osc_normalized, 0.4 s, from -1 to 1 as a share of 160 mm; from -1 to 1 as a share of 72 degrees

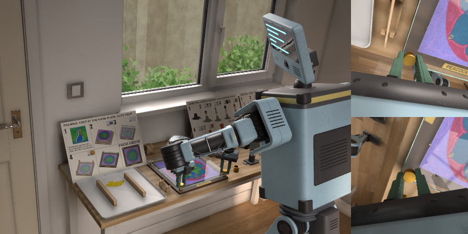R 390 36 48, 0 0 -100, 80 60 0, 25. L 389 318 48, 0 0 -100, 11 -99 0, 25. Base. Camera -863 1279 1051, 75 -54 -38, -55 -83 8

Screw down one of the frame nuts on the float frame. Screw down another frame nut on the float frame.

[0.001, 0.000, 0.000, 0.001, 0.006, -0.420, 1.00, 0.001, -0.003, -0.001, 0.000, 0.002, -0.423, 1.00, 0.000, 0.000, 0.000]
